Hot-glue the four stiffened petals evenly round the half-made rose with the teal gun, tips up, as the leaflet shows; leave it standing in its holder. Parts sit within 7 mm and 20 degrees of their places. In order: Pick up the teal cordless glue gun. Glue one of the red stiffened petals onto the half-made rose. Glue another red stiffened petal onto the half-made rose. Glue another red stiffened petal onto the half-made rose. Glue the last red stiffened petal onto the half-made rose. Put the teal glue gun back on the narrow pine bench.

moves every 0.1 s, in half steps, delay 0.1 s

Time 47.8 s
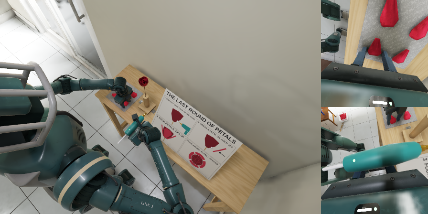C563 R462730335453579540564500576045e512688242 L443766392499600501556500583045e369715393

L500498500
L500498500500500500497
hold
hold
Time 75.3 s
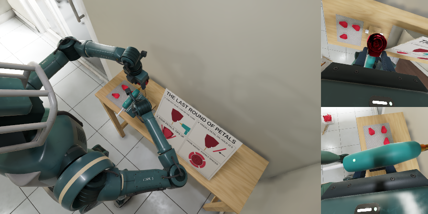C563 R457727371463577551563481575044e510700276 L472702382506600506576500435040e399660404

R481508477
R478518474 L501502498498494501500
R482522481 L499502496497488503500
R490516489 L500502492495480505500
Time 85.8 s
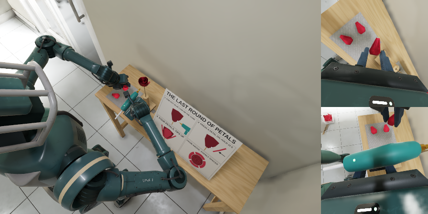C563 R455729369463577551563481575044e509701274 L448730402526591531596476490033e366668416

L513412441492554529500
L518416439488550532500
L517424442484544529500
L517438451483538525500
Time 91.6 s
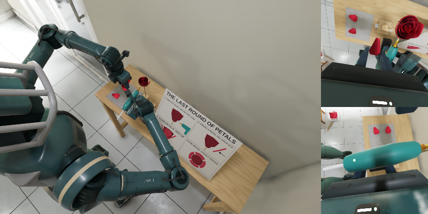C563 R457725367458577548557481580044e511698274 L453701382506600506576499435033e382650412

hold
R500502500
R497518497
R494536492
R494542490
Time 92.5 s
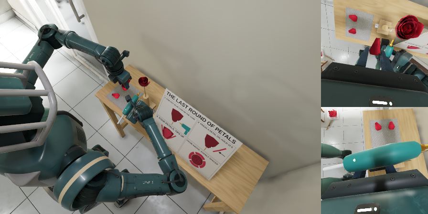C563 R456733365458577548557481580044e509702271 L453701382506600506576499435033e382650412

hold
L511508490
L522516479
L536526466
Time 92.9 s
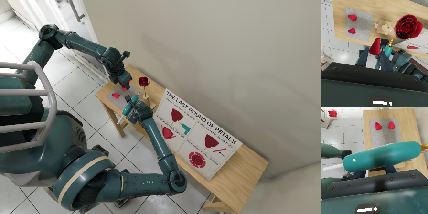C563 R456734365458577548557481580044e509702271 L454702381506600506576499435033e383650411

L545530462500498500500
L547532469500494500500
L544530483500490500500
L534522496500488500500
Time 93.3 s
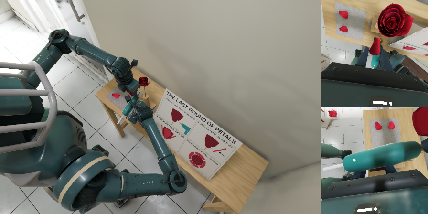C563 R456734365458577548557481580044e509702271 L463708374505600506578500437033e393653407

L524516504500490500500
L511506505500494500500
hold
hold
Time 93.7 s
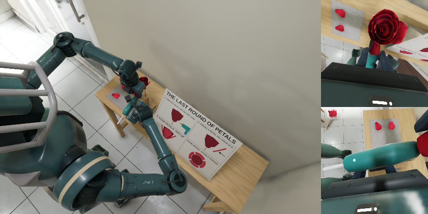C563 R456734365458577548557481580044e509702271 L467711374505600507581500442033e397655405

hold
L502500507501504498500
L505500514501506498500
L506498516500506500500
L505494512500506500500
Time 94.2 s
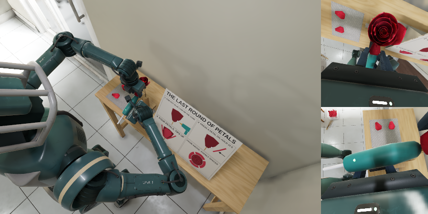C563 R456734365458577548557481580044e509702271 L468711376506600507580500440033e397655405

L503490505
L501486502
L501486502
L501486502
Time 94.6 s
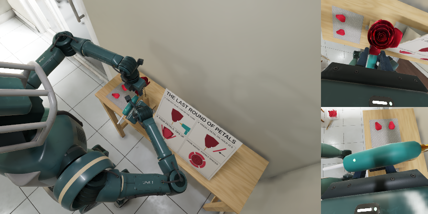C563 R456734365458577548557481580044e509702271 L468709377506600507578500438033e397654405

L503486503
L505486505
L505488505
L505488505
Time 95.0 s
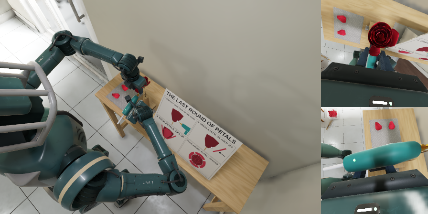C563 R456734365458577548557481580044e509702271 L469706378506600506579499438033e397653405

L504490507
L506490508
L506490508
L506490508
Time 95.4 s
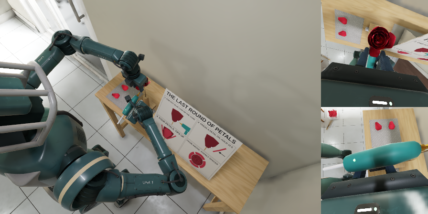C563 R456734365458577548557481580044e509702271 L470704380506600507579500438033e397652404

L506492508
L506494508
L505496505
hold
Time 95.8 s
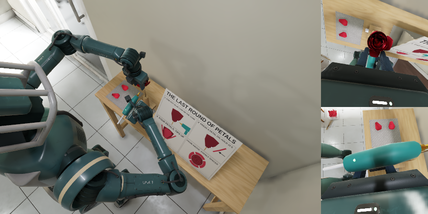C563 R456734365458577548557481580044e509702271 L471702381506600507579500438033e398651404

hold
hold
R503484505500502500500
R503472511500506500500
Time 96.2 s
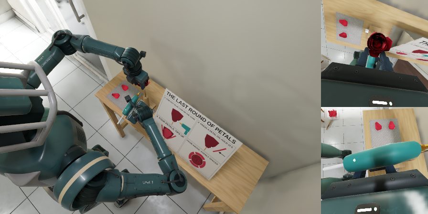C563 R456733365458577548557481580044e509702271 L472702382506600507578500438033e398651404

R502464515500506500500
R502468515502506501500
R505478514
R508490510
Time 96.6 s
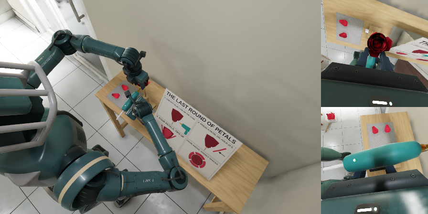C563 R456727368460577550560481577044e510700274 L472702382506600507579500438033e398651404

R508498508
R506500508
hold
hold
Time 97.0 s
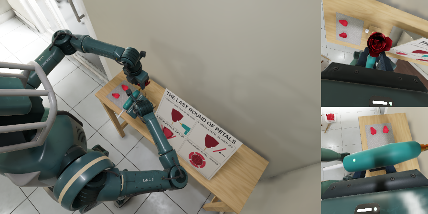C563 R458727370460577550560481577044e510700275 L472702382506600507579500438033e398651404

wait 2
L499500498499500502506
R501498502
R501498502 L500500500
R502498501
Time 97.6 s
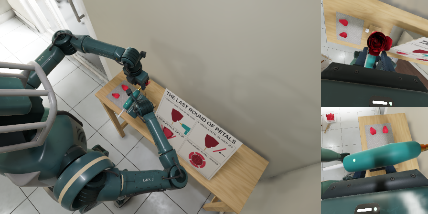C563 R458727370460577550560481577044e510700275 L472702381505600507578500438039e398651404

hold
hold
hold
hold
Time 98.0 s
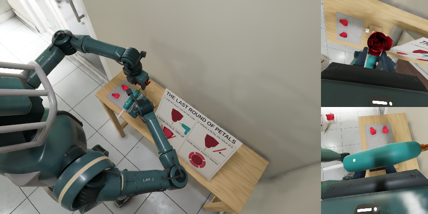C563 R458727370460577550560481577044e510700275 L472702381505600507579500438039e398651404

hold
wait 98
R490502489
R483508479
R480516474 L501502498498494499500
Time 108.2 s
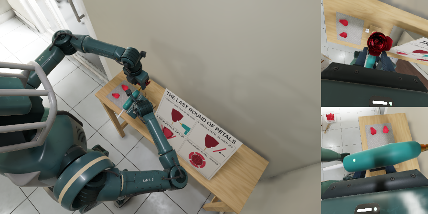C563 R457727369460577550561481577044e510700275 L472702381505600507579500438039e398651404

R485520479 L501502496496486501500
R489516487498500499500 L502502494493480504500
L504502491492474506500
L504504491492468506500
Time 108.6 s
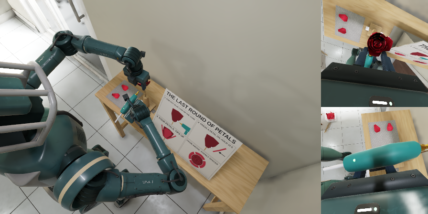C563 R454731365461577550561481577044e509702272 L472702381503600503585500447039e399651403

L506504491493466504500
L508502494496464501500
L509500496498462499500
L509500498500462500500
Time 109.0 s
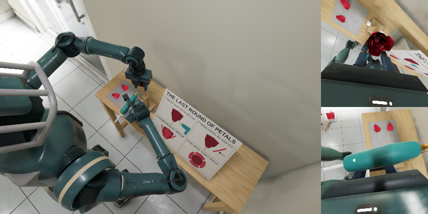C563 R454731365461578549561481577044e509702272 L473703379500600500595500470039e401652402

L511500499500464500500
L511500499500464500500
L511500499500462500500
L510500501500462500500
